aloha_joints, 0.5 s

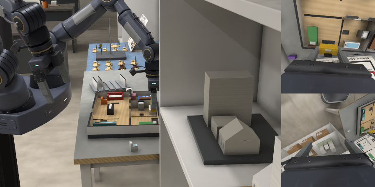R joints -5 -2 -30 104 -4 65 -25, 369 -371 338, 19 21 -96, 0 98 21, 110. L joints 1 53 8 85 -35 50 43, 541 160 108, 0 0 -100, -25 97 0, 59. Torso joints 590. Base. Camera 888 -1392 709, -24 91 -33, 97 25 -2
[0.021, 0.919, 0.144, 1.478, -0.616, 0.875, 0.758, 0.53, -0.084, -0.040, -0.518, 1.813, -0.070, 1.131, -0.429, 1.00, 0.590, 0.000, 0.000, 0.000]

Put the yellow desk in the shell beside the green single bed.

[0.017, 0.931, 0.136, 1.476, -0.621, 0.862, 0.771, 0.45, -0.084, -0.039, -0.518, 1.813, -0.069, 1.131, -0.430, 1.00, 0.590, 0.000, 0.000, 0.000]
